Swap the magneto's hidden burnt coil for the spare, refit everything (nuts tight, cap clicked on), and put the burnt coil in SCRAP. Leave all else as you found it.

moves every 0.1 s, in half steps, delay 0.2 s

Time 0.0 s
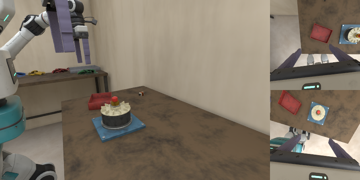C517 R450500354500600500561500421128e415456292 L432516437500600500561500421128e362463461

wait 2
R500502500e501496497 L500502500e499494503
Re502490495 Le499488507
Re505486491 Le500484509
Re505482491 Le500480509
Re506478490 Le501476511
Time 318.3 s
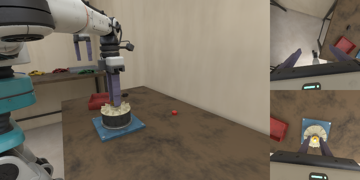C517 R480550375500600500556500417042e462484302 L413516492500600500578500438128e338448490

R500500500500390500500
R500500500500392500500e503508501
R500500500500392500500
R500500500499390498500
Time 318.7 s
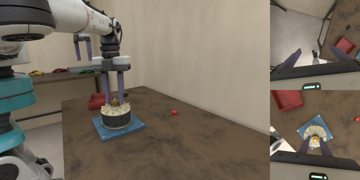C517 R480550375499600500597501476042e463484302 L413516492500600500578500438128e338448490

R500500500499390498500
R500500500500390500500
R502500499500390500500
R502500499500392500500
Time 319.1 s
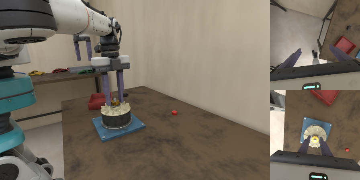C517 R480550375500600499577500564042e463485302 L413516492500600500578500438128e338448490

R500500500500392500500
R500500500500390500500
R500500500500390500500
R500500500500390500500
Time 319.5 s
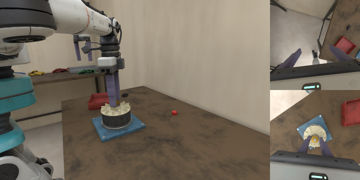C517 R480550375500600500505500600042e463484302 L413516492500600500578500438128e338448490

R500500500500390500500e501508497
R500500500501398502460
R500500500500436500460
R500500500500478500460
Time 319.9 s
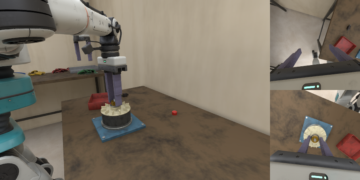C517 R480550375500600500430500571042e463485302 L413516492500600500578500438128e338448490

R500500500500496500500
R500500500500500500470
hold
hold
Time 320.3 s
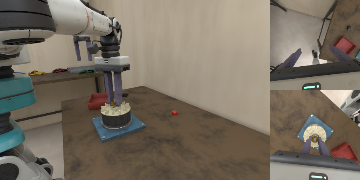C517 R480550375500600500417500556029e462485302 L413516492500600500578500438128e338448490

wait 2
R500500500500546500500
R500500500500592500500
R500500500500608500500
R500500500500610500500
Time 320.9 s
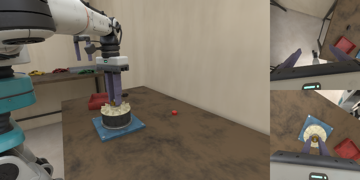C517 R480550375500600500433500574029e462485302 L413516492500600500578500438128e338448490

R498500501500610500500
R498500501500610500500
R498500501500610500500
R498500501500610500500
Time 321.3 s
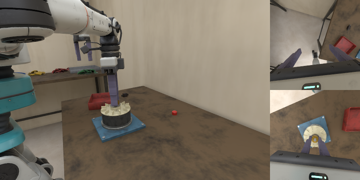C517 R480550375500600500510500600029e462484302 L413516492500600500578500438128e338448490

R498500501500610500500
R498500501500610500500
R498500501500610500500e503508501
R498500501500610500500
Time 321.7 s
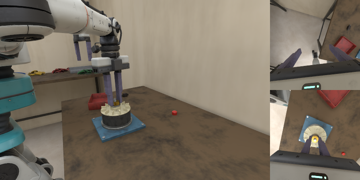C517 R480550375500600500580500559029e462484302 L413516492500600500578500438128e338448490

R499500503500610500500
R499500503500610500500
R501500502500610500500
R501500502500610500500
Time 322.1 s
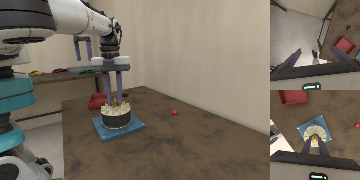C517 R480550375500600500598500480029e463485302 L413516492500600500578500438128e338448490

R501500502500610500500
R501500502500610500500
R501500502500610500500
R501500502500610500500
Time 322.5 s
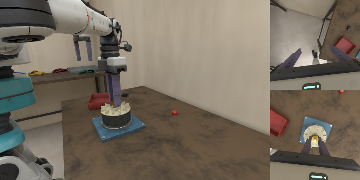C517 R480550375500600500551500414029e463484302 L413516492500600500578500438128e338448490

R501500502500610500500
R500500500500610500500
R500500500500610500500e500504500
R500500500500606500500
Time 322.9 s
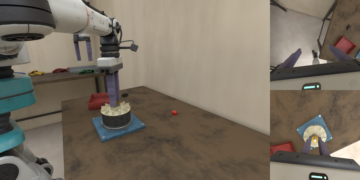C517 R480550375500600500472500404029e463484302 L413516492500600500578500438128e338448490

R500500500500486500500
hold
hold
hold
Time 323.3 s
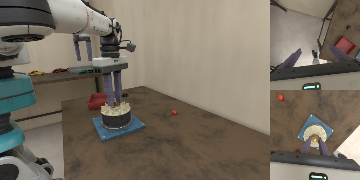C517 R480550375500600500449500414030e462484302 L413516492500600500578500438128e338448490

hold
R500500500500502500513
R500500500500496500500
R502500499500476500500
R502500499500454500500
R502500499500444500500
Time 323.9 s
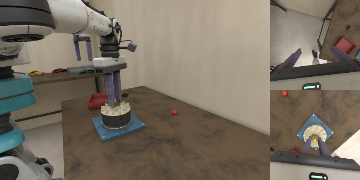C517 R480550375500600500452500412029e462484302 L413516492500600500578500438128e338448490

R500500500500446500460
R500500500500466500460
R500500500500496500460
R500500500500544500500
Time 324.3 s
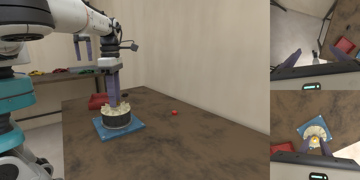C517 R480550375500600500488500401042e462484302 L413516492500600500578500438128e338448490

R500500500500588500469
R500500500500608500500
R500500500500610500500
R500500500500612500500
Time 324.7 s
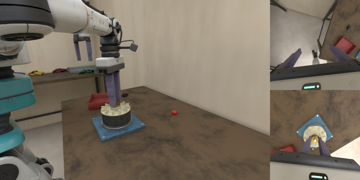C517 R480550375500600500460500408030e462484302 L413516492500600500578500438128e338448490

R500500500500604500500
R500500500500566500500
R500500500500524500500
hold
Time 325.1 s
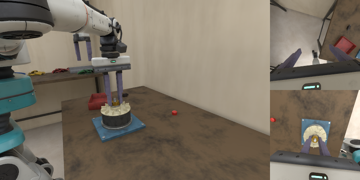C517 R480550375500600500406500465030e462483302 L413516492500600500578500438128e338448490

hold
R500500500500504500515
hold
hold
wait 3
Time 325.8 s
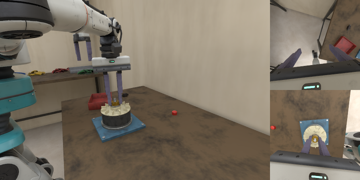C517 R480550375500600500404500474029e462483302 L413516492500600500578500438128e338448490

hold
hold
R500480500
R502456499
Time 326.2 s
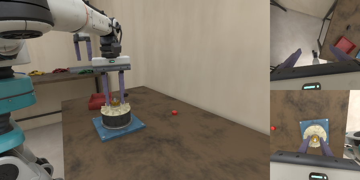C517 R480550375500600500403500475044e462483302 L413516492500600500578500438128e338448490

R515440504500498500500
R531440509500496500492
R560478517498490501500
R582520522498484501500
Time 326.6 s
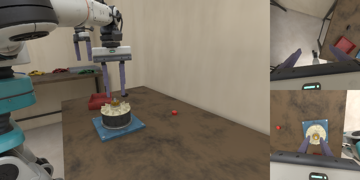C517 R482540375500600500403500474044e463484302 L413516492500600500578500438128e338448490

R592542524500480500500
R595546525501478497500
R595546525499476498500e531530549
R596546526499476498500e530526556
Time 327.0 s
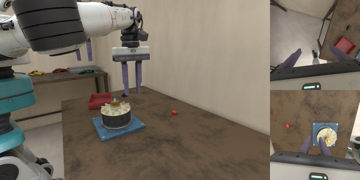C517 R500544380499600500407499463036e470489311 L413516492500600500578500438128e338448490

R596546526501476497500
R595548525501476497500
R590544525500478496500
R585542523500480496500
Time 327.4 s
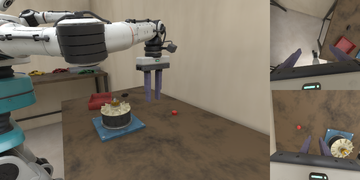C517 R520554386498600500415499447036e477496323 L413516492500600500578500438128e338448490

R573536517498486496500
R561528515498490496500
R544520512501492497500
R530514507
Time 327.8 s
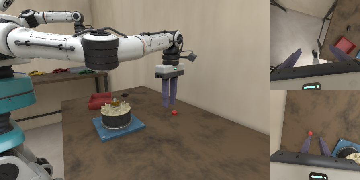C517 R537562390498600500423499437036e481501339 L413516492500600500578500438128e338448490

R517508503
hold
hold
R500500500499500498500
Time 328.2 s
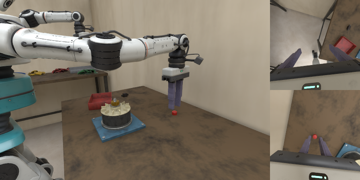C517 R542564391499600500424500435036e482502347 L413516492500600500578500438128e338448490

hold
hold
hold
R502520499
R502538499
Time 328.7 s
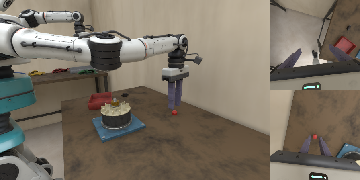C517 R542564392500600500424500435036e482502347 L413516492500600500578500438128e338448490

R500538500
R500528500
R500514500
R500506500
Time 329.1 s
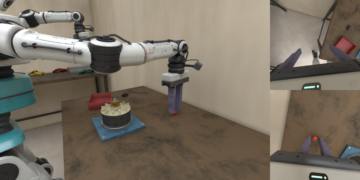C517 R542570391500600500424500435036e482504347 L413516492500600500578500438128e338448490

hold
R500500500500500500464
hold
hold
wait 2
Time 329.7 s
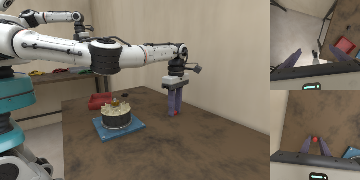C517 R542572391500600500424500435036e482505347 L413516492500600500578500438128e338448490

hold
hold
hold
R500478500
R495456498
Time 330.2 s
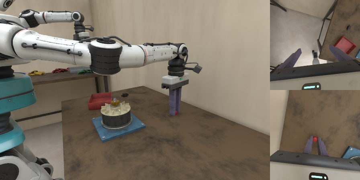C517 R542572391500600500424500435021e481505347 L413516492500600500578500438128e338448490

R471442492
R446438486
R425446479e489472423
R410458475e482470418
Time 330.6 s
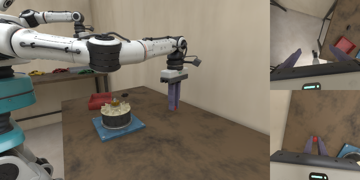C517 R540564391500600500424500435021e481502343 L413516493500600500578500438128e338448490

R403464475e478474424
R403464475
R403464475
R405462475
